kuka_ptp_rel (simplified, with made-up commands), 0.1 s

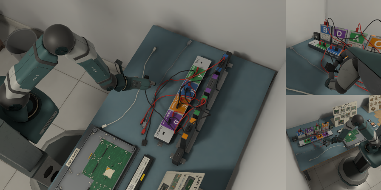R joints 43 41 129 -38 49, 466 -328 96, 56 10 -82, 17 -98 0, 9, tips 18 30 107, 18 63 108, 7 44 65. Torso joints 683. Base. Camera -136 -764 1431, 35 28 -89, 49 -87 -7

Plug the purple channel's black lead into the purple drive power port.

PTP_REL {A1 0.47, A2 -0.66, A3 -2.83, A4 3.40, A5 -0.03}
GRIP(6.2)
